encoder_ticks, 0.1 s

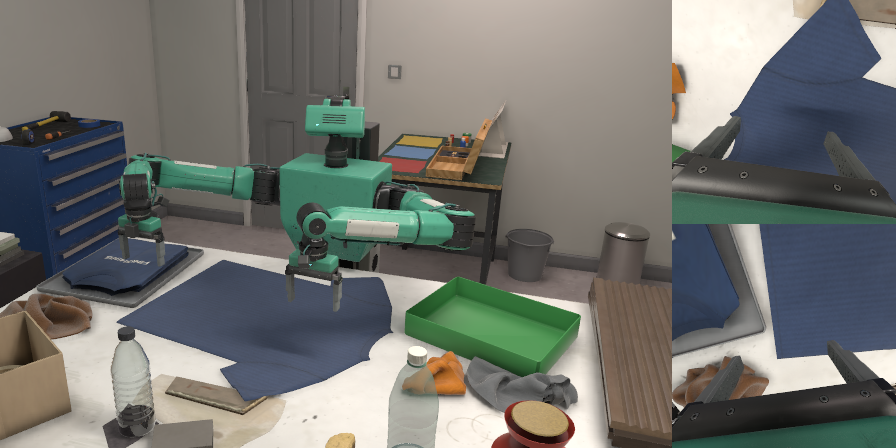R joints 108 58 -96 96 -79 98 -141, 590 -363 969, 0 0 -100, 0 100 0, 110. L joints 103 35 -90 88 -80 98 -127, 638 184 974, 0 0 -100, 0 -100 0, 110. Torso joints 490. Base. Camera 1881 744 1687, -87 -35 -35, -38 92 2
3279,2705,960,3145,1145,3168,444,110,3222,2451,1027,3048,1142,3165,606,110,490,0,0,2048

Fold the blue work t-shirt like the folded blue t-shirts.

3278,2704,960,3144,1145,3168,443,103,3222,2450,1027,3046,1142,3166,605,104,490,0,0,2048
